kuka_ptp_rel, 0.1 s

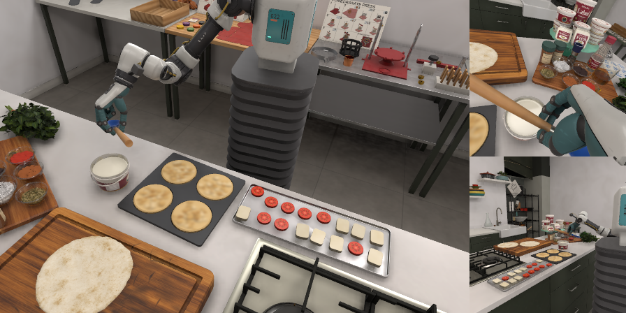R joints 14 35 112 19 -85 62, 509 -400 162, 25 25 -93, 70 -71 0, 11, tips 15 32 124, 24 58 125, 6 59 125, -10 42 56, -22 42 51. Torso joints 449. Base. Camera 1204 133 758, -75 -17 -64, -27 96 6

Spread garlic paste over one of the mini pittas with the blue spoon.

PTP_REL {A1 0.09, A2 0.06, A3 -0.35, A4 0.15, A5 0.22, A6 -0.09}
GRIP(0.0)
SET_thumb({thumb_x 0.9, thumb_y 0.1, thumb_z 0.5})
SET_base({forward -5.4, left 19.7, turn_left 2.39})
